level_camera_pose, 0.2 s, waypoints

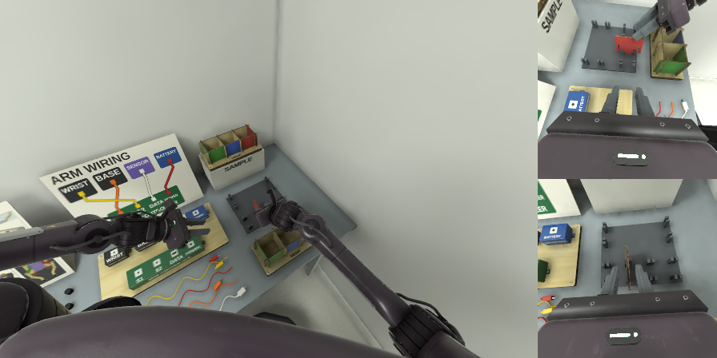R -23 644 389, -37 73 57, 84 0 54, 29. L -213 598 293, 61 69 39, 54 0 -84, 29. Base. Head 11 50. Camera 750, 0 77 64, 100 0 0
R494661347463573557584500554029 L447649323561569539554500416029 B500500500 E500500

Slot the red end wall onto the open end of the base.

R493666350463573557584500554029 E499500
